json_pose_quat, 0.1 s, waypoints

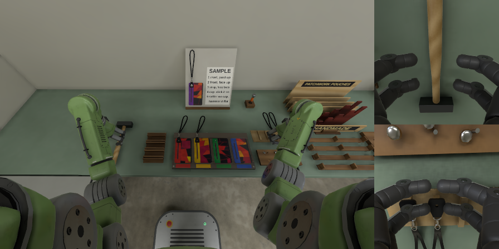R 497 -477 831, 0 0 -100, 1 100 0, 6, tips 18 -13 128, 18 8 127, -18 16 131, -18 -17 131. L 459 361 892, -1 1 -100, 4 100 1, 45, tips 18 31 131, 18 -31 131, -18 -30 130, -18 31 130. Base. Head 0 54. Camera 106 0 1532, 58 0 -81, 0 -100 0
{"right": {"position": [0.497, -0.477, 0.831], "rotation": [0.001, 0.005, 1.000, 0.000], "gripper": 0.006, "thumb": [0.018, -0.013, 0.128], "index": [0.018, 0.008, 0.127], "middle": [-0.018, 0.016, 0.131], "ring": [-0.018, -0.017, 0.131]}, "left": {"position": [0.459, 0.361, 0.892], "rotation": [0.007, -0.020, -1.000, -0.004], "gripper": 0.045, "thumb": [0.018, 0.031, 0.131], "index": [0.018, -0.031, 0.131], "middle": [-0.018, -0.030, 0.130], "ring": [-0.018, 0.031, 0.130]}, "base": [0.000, 0.000, 0.000], "head": [0.001, 0.950]}

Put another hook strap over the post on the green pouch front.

{"right": {"position": [0.500, -0.477, 0.840], "rotation": [0.001, 0.004, 1.000, 0.000], "gripper": 0.007, "thumb": [0.018, -0.014, 0.128], "index": [0.018, 0.009, 0.127], "middle": [-0.018, 0.009, 0.127], "ring": [-0.018, -0.010, 0.127]}, "left": {"rotation": [0.007, -0.023, -1.000, -0.004], "gripper": 0.046, "thumb": [0.018, 0.031, 0.130], "index": [0.018, -0.032, 0.130], "middle": [-0.018, -0.031, 0.130], "ring": [-0.018, 0.032, 0.130]}, "head": [0.005, 0.949]}
